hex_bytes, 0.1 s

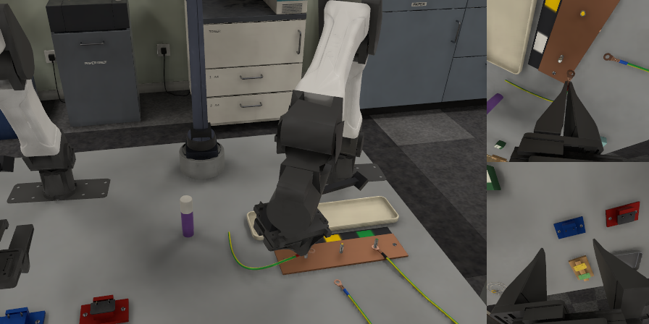R -335 479 473, 1 100 4, 99 -2 15, 75. L 104 542 581, -15 98 9, 44 15 -88, 4. Camera 594, 1 54 84, 100 -1 0

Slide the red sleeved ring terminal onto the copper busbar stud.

8008008008008008000008147B081C83383393BFFF
